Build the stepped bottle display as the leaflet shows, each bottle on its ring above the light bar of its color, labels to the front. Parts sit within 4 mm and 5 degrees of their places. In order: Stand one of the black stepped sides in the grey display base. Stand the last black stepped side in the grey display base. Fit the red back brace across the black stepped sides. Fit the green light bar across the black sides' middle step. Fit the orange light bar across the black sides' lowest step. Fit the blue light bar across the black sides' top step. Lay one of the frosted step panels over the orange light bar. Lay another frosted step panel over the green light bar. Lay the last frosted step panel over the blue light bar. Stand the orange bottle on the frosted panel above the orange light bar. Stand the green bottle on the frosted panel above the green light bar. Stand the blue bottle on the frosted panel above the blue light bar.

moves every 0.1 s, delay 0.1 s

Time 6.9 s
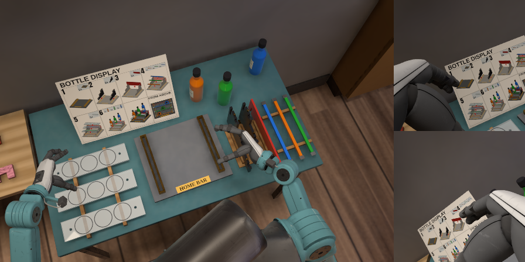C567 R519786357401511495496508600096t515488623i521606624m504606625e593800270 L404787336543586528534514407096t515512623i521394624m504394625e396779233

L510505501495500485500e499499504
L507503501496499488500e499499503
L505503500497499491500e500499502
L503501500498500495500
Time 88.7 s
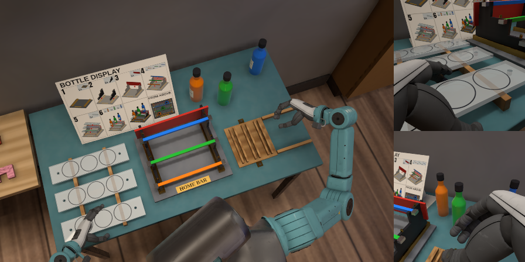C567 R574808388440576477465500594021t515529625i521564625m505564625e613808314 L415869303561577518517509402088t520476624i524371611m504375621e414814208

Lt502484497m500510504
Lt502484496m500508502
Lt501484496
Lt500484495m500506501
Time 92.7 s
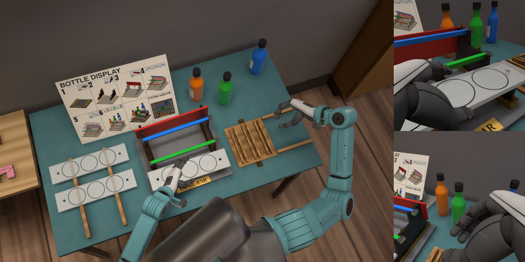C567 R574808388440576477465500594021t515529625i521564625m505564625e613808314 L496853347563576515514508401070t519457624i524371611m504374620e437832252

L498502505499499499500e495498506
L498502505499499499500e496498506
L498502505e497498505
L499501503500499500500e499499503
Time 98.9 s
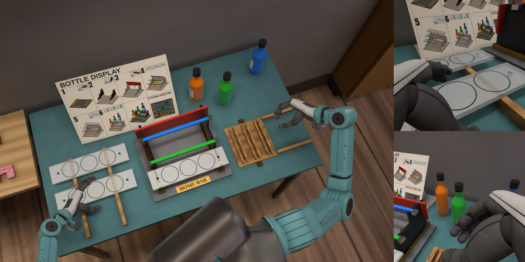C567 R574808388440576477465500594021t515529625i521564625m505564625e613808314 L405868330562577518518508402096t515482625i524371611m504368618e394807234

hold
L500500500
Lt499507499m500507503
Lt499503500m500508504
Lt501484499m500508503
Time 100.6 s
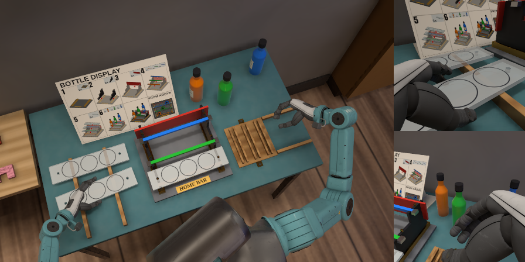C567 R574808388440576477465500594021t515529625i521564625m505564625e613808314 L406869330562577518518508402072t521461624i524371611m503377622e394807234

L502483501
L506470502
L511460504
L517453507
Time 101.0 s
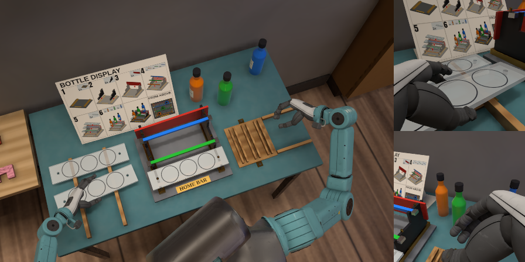C567 R574808388440576477465500594021t515529625i521564625m505564625e613808314 L408858331562577517518508402071t522460624i524371611m502377621e389800232

L523451508
L526450509500501500500e484473503
L527450509e488478506
L527450510e492484507
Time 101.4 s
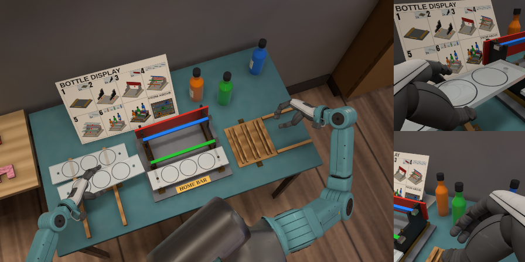C567 R574808388440576477465500594021t515529625i521564625m505564625e613808314 L417840335561577517517508402071t522460624i524371611m502377621e384792232

L528452510e495491510
L532456511501501499500
L537461513
L543470516
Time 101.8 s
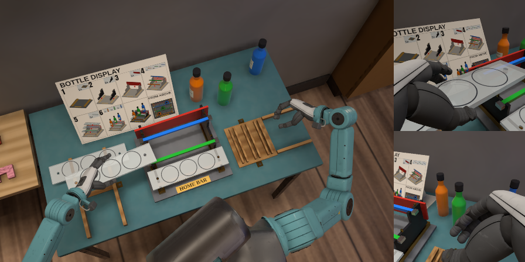C567 R574808388440576477465500594021t515529625i521564625m505564625e613808314 L430820339561577516516508402071t522460624i524371611m502377621e382788237

L548479517
L551490518500501499500
L552498518501501499500
L552507518
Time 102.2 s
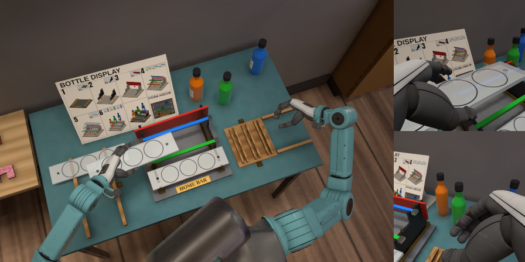C567 R574808388440577477465500594021t515529625i521564625m505564625e613808314 L450813347562577516515508401071t522460624i524371611m502377621e387797252

L551513517
L548521516500501500500
L545527516
L542533515
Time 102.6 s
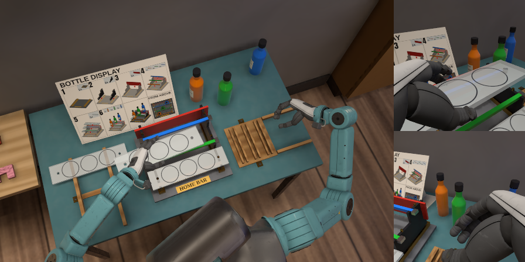C567 R574808388440577477465500594021t515529625i521564625m505564625e613808314 L471820354563577515514508401071t522460624i524371611m502377621e400809267

L539535513
L533535513
L526532514501501499500e524511508
L514525513e515504507
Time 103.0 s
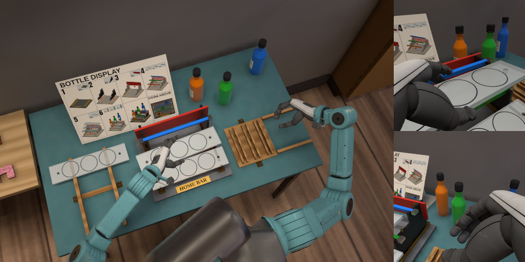C567 R574808388440577477465500594021t515529625i521564625m505564625e613808314 L487835361563576515514508401071t522460624i524371611m502377621e415817273

L503517512501500500500e507501505
L499509507
L499503502
hold
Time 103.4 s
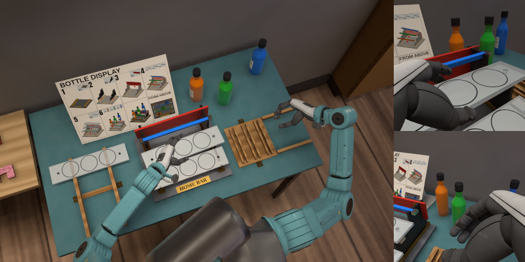C567 R574808388440576477465500594021t515529625i521564625m505564625e613808314 L489842365563576515513508401071t522460624i524371611m502377621e419819275

hold
hold
hold
L499500502501500500500
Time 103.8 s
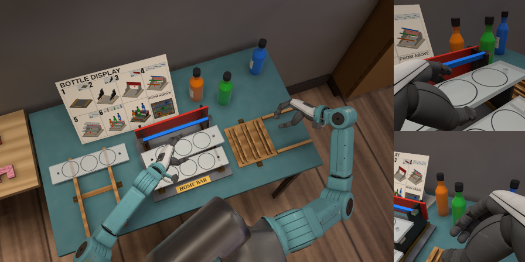C567 R574808388440576477465500594021t515529625i521564625m505564625e613808314 L489841365563576515514508401071t522460624i524371611m502377621e419819275

L497501504501501500500
L497502505502501500500
L497502504502501500500
L497502504502502500500
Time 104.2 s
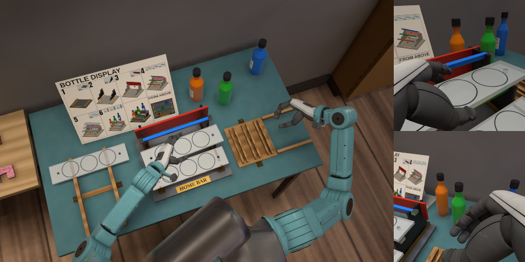C567 R574808388440576477465500594021t515529625i521564625m505564625e613808314 L488842366563576516513510401071t522460624i524371611m502377621e419818275

L496501504
L496502505502501499500
L497502504502501499500
L497501504
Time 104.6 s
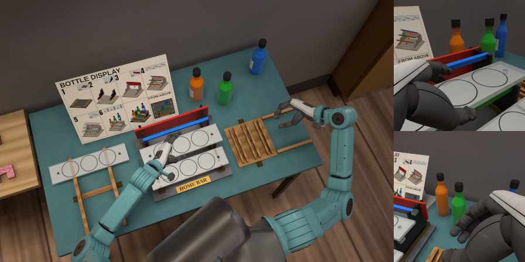C567 R574808388440576477465500594021t515529625i521564625m505564625e613808314 L487843368564575516510512401071t522460624i524371611m502377621e418817276

hold
L499500501
L500502500
L500505499
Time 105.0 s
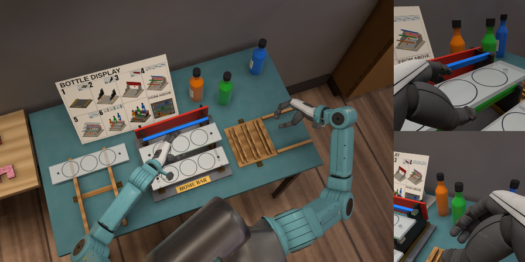C567 R574808388440576477465500594021t515529625i521564625m505564625e613808314 L486844369564575516510512401071t522460624i524371611m502377621e417817276

L500506499
L500506500
L500505500
L500505500
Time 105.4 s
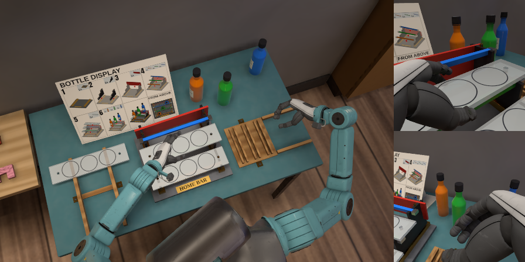C567 R574808388440576477465500594021t515529625i521564625m505564625e613808314 L486847369564575516510512401071t522460624i524371611m502377621e418817276

L500504500
L500502500
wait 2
Lt499507500m500491496
Lt500505499m500490495
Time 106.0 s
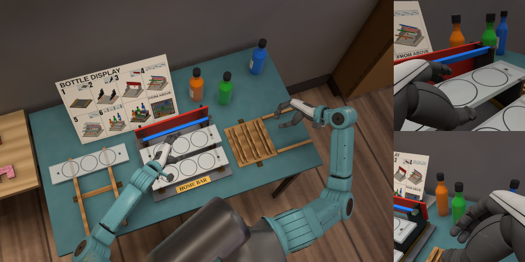C567 R574808388440576477465500594021t515529625i521564625m505564625e613808314 L487848369564575516510513401071t522459624i524371611m502377621e418818276

Lt501504499m500490495
L500501500500501500500t500507500m500494497
Lt498511501m501499500
Lt497513501m502501502
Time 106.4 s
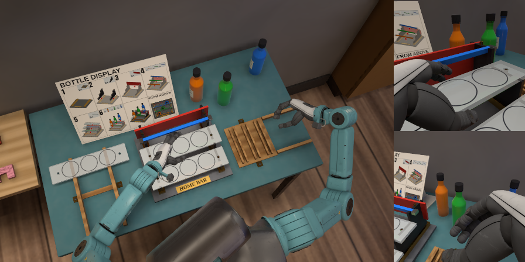C567 R574808388440576477465500594021t515529625i521564625m505564625e613808314 L487848369564575516510513401081t522465624i524371611m502367616e418818276

Lt497510501m502502502
hold
hold
hold
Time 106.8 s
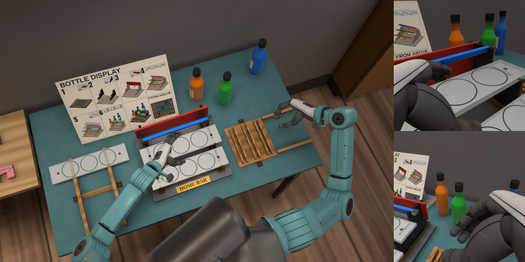C567 R574808388440576477465500594021t515529625i521564625m505564625e613808314 L487848369564575516509513401093t519477625i524371611m504367618e418817276

hold
hold
L501494497t500501499
L502486493t499502500
L502479488
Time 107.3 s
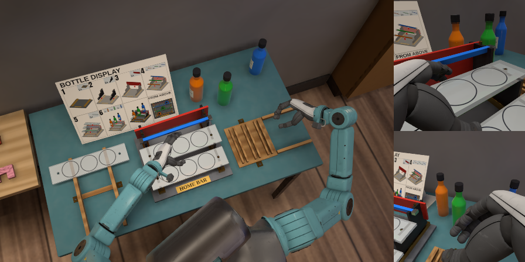C567 R574808388440576477465500594021t515529625i521564625m505564625e613808314 L487847368565575516509513401094t519478625i524371611m504368618e418817276

L499474484t499500500
L482474487500499500500t500500499
L463478492499499500500t500500499
L452481496499499500500m500501500e463477489
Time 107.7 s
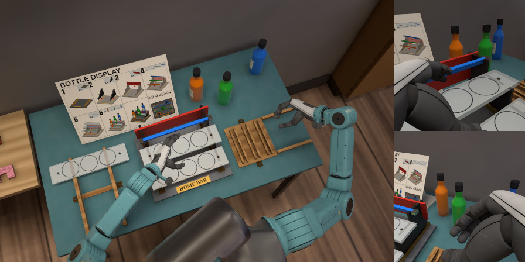C567 R574808388440576477465500594021t515529625i521564625m505564625e613808314 L484837363564575516510513401095t518479625i524371611m504368618e414817272

L449484497499499500500t500498500e463474488
L448487497499499500500
L448489497499499500500t501497499
L447493497
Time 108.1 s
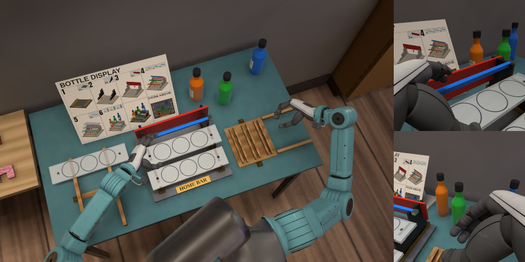C567 R574808388440576477465500594021t515529625i521564625m505564625e613808314 L460830361564575516512511401093t518478624i524371611m504369618e396804265

L446496497499499501500
L446499498499498501500t500498500
L448502498t500499500
L450507497499499500500
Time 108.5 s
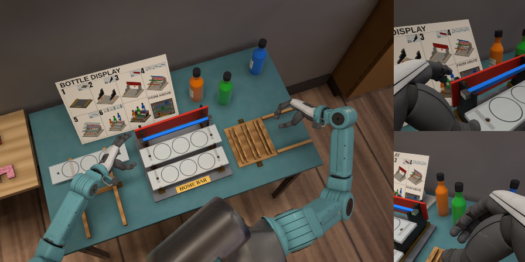C567 R574808388440576477465500594021t515529625i521564625m505564625e613808314 L438828359563576517514510401091t519476623i524371611m504369618e387796258

L452511497499499500500
L455515498499499500500t500501500
L459519498
L463523498499499500500t500501501
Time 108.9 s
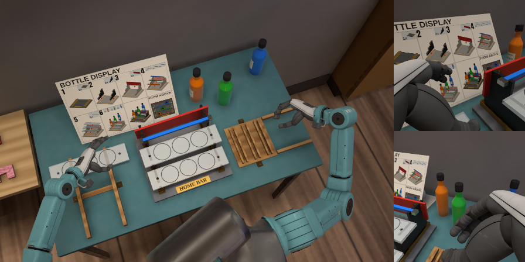C567 R574808388440576477465500594021t515529625i521564625m505564625e613808314 L420832358563576517515509402091t519475623i524371611m504369618e386794255

L466526498
L469527498500499501500
L471527498500499501500
L471527498
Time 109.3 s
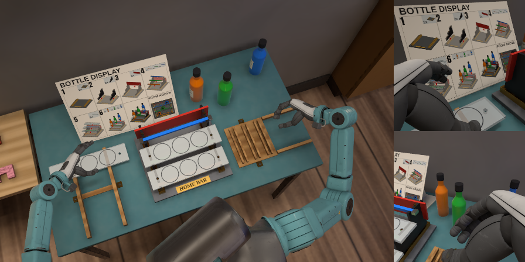C567 R574808388440576477465500594021t515529625i521564625m505564625e613808314 L405843357563576517516509402092t519477624i524371611m504369618e388798255

L473526498499499501500
L478521499
L484514499
L492508500
